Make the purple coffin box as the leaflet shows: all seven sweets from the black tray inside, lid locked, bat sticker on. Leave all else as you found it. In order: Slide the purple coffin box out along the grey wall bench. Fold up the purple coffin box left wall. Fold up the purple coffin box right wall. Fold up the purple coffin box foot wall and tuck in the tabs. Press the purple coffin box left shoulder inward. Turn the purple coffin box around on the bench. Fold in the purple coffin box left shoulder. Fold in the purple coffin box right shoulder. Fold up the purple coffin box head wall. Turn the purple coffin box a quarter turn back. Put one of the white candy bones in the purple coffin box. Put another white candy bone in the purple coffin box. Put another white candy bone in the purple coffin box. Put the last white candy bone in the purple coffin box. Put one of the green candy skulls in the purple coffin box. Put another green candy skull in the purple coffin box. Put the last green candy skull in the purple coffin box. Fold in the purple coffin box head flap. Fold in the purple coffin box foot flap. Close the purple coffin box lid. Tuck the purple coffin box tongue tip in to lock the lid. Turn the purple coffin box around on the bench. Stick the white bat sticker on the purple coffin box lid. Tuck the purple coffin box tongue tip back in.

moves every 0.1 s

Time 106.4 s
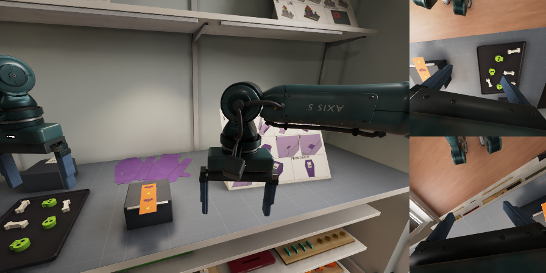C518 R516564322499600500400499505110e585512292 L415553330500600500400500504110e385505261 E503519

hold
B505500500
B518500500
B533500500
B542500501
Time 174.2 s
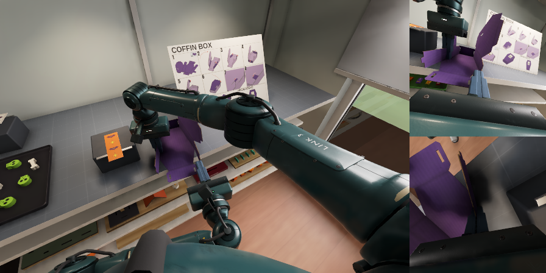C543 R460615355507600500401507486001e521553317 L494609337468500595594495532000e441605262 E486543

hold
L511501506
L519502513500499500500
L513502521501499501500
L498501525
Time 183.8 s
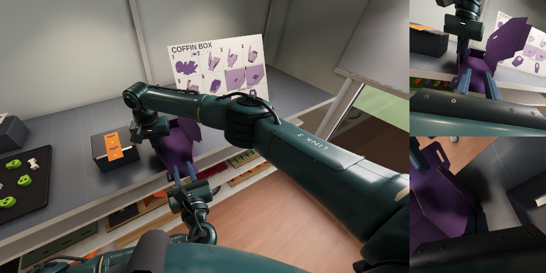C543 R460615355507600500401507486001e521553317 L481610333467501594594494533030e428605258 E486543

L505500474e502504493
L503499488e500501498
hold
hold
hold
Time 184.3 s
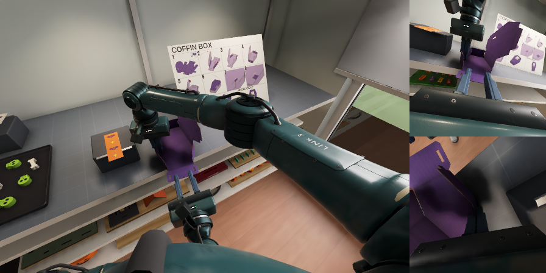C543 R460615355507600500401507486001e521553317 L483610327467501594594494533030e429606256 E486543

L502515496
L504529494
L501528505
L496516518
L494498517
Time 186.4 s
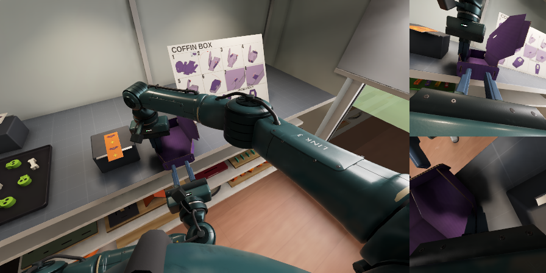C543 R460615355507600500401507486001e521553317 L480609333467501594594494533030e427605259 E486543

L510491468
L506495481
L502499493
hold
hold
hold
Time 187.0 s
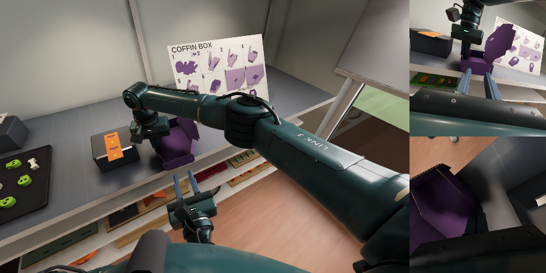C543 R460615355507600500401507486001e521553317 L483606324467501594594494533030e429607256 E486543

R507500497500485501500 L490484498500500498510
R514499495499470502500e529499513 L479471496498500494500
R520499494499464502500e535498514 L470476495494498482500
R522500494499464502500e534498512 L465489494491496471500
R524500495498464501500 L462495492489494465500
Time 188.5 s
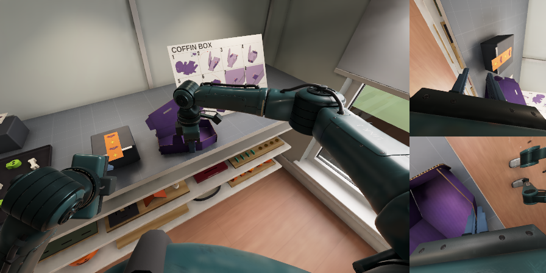C543 R489615356500600498516498401001e557552325 L438594313479577560506440579040e404601246 E486543

R501501501500499500500 L483500494492489490500e462468507
R500501500 L485499494493490490500e477480502
R500501500500500500515 L484498495492489489500e480481500
L477498493489483486500e475475498
L469497490485477483500e471468494
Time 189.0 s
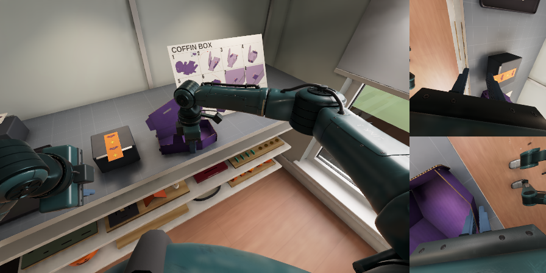C543 R489614356500600498517498402008e557552325 L430593310484587546479452585040e389587247 E486543

L464496488482473482500e471465491
L464495488481471484500e475465491
L464494488480470487500e477465492
L464493488481472489500e479464490
L459492488486481493500e479461482
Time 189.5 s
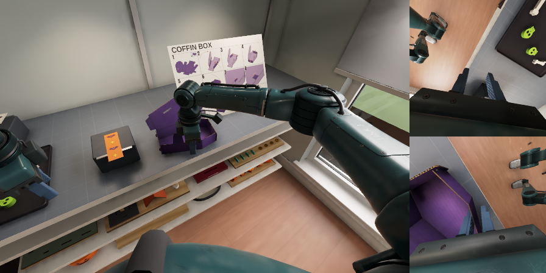C543 R489615356500600498517498402016e557552325 L409590302497600506424494565040e375568242 E486543

L457491490493491497500e480462473
R500501500 L472494494498497499500e489476482
L490498498
hold
hold
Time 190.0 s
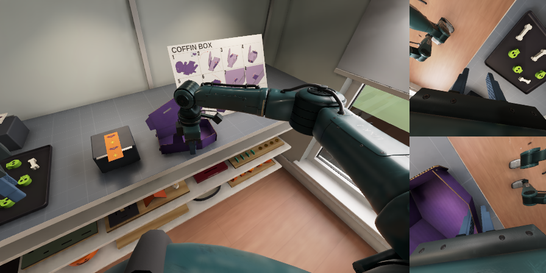C543 R489615356500600498517498402016e557552325 L397587299500600500419500558040e370558234 E486543

R501480501
R504459501500500499508e505477503
R516453503500497498500e514473502
R531461504500494496500
R542470507500492495500
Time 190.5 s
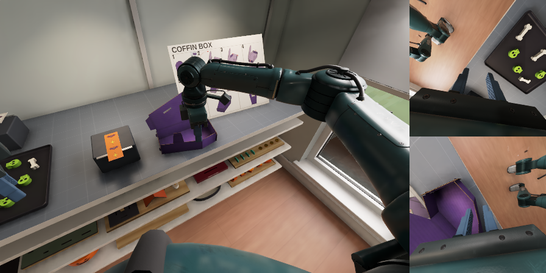C543 R496598357503600499521498402024e563543326 L397587299500600500419500558040e370558235 E486543

R547477508500492495500
R548480507500492495500
R548480507500492495500
R549480508500492495500e530488491
R549481508500493495500e530488489
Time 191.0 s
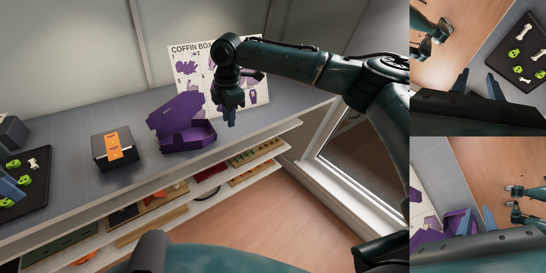C543 R522586361512599501536496407024e580537322 L397587299500600500419500558040e370558234 E486543

R549480508500493495500e527488489
R549481507499493495500e527490487
R548481507500494497500
R544482507500496498500
R528488504
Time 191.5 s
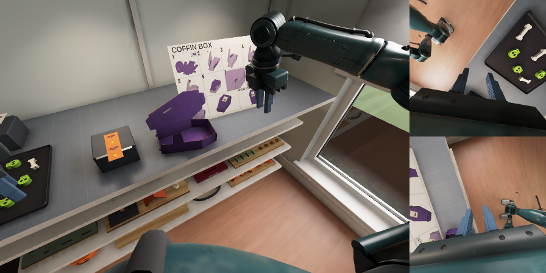C543 R548576365518598503546494411024e594532315 L397587299500600500419500558040e370558234 E486543

R510496502
R500500500
R499500500
hold
hold
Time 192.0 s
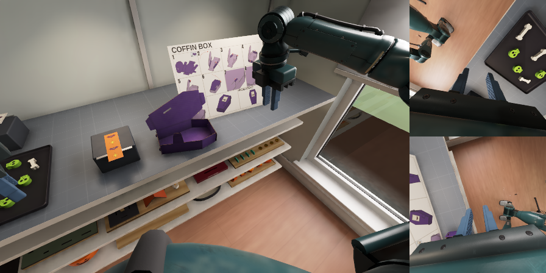C543 R550575365519598503546494411024e596532315 L397587299500600500419500558040e370558234 E486543

B504498501
B515491504
B528483508
B539477511
B542475512
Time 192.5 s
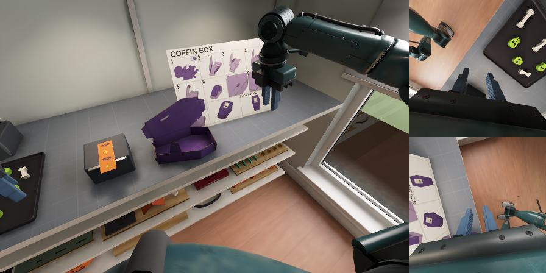C543 R550575365519598503546494411024e595532311 L397587299500600500419500558040e369558232 E486543

B538478511
B526485507
B511493503
hold
hold
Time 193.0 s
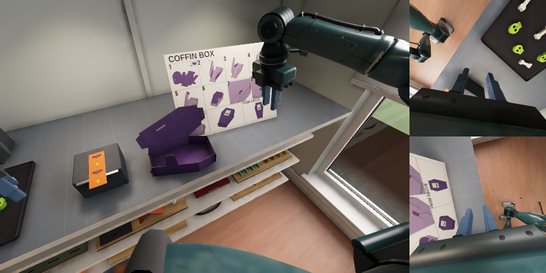C543 R550575365519598502546494411024e595532315 L397587300500600500419500558040e370558235 E486543

hold
hold
hold
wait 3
E508501
E532501
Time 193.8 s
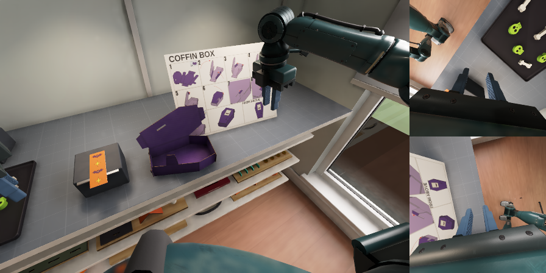C543 R551575365519598502545494411024e596532314 L398587300500600500419500559040e370558235 E486543

E565502
E598503
E620503
E626504
E614503
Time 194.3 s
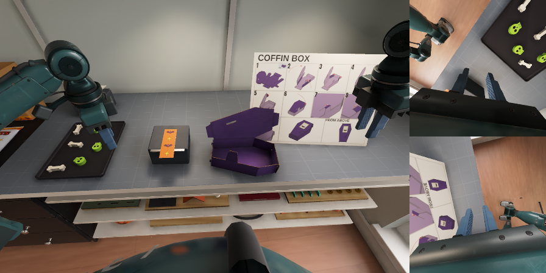C544 R608575326518598493499494400024e624532260 L442587340500600500456500590040e388558296 E514544

E587503
hold
hold
hold
hold
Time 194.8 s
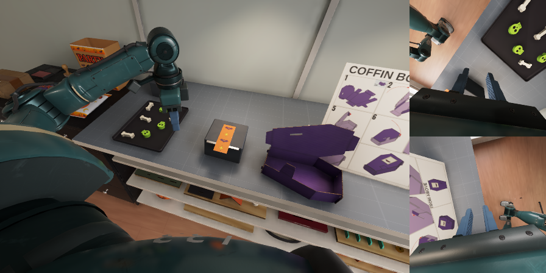C544 R632574290515598489469494405024e628532222 L478587353500600500485500599040e412557326 E531545

hold
hold
hold
L495505518500491500485e499493501
L490509535500481500500e500493502
L489510540500472500500
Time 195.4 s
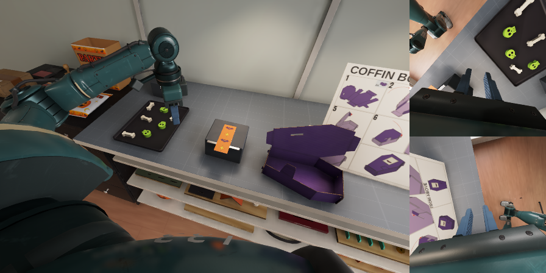C544 R632574289515598489469494405024e628531222 L475589362500600500467500594025e413555327 E531545

L491509535500467500500
L491509534500465500500
L490508534500464500500
L491508534500464500500
L491509533501465500500
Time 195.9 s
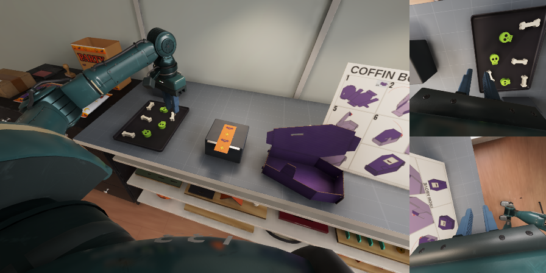C544 R632574289515598489469494405024e628531222 L470593380500600499416500555025e418558330 E531545

L491510533501465500500
L491511532500465500500
L492519529500470500500
L494526524501476500500
L496520513501487500500
